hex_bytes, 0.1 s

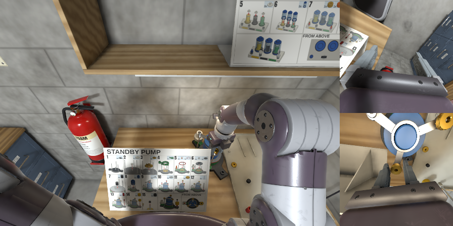R 205 583 367, 0 100 1, 96 0 29, 35. L -383 591 119, 1 100 0, -96 1 -28, 94. Base. Camera 769, 0 69 72, 100 0 0

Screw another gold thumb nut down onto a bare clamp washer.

8068018008067FD5869FB8027FC7FE800800800000800800800
